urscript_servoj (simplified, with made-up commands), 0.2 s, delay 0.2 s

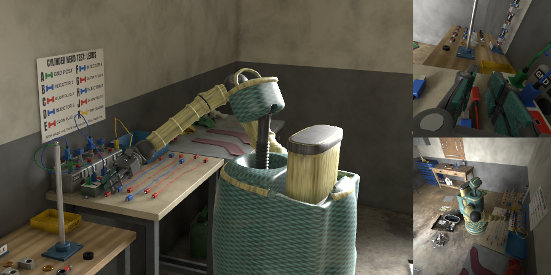R joints 135 30 40 116 48 -31 58, 651 94 847, -1 94 -34, 100 1 0, 27. Torso joints 318. Base. Camera -654 1433 1561, 52 -81 -27, -84 -55 2
servoj([2.3630, 0.5159, 0.6926, 2.0195, 0.8446, -0.5437, 1.0046])
rq_move(194)
set_torso([0.318])
set_base([0.000, 0.000, 0.0000])

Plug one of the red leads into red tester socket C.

servoj([2.3362, 0.5222, 0.6993, 2.0235, 0.8479, -0.5291, 0.9774])
set_base([0.000, 0.000, 0.0002])
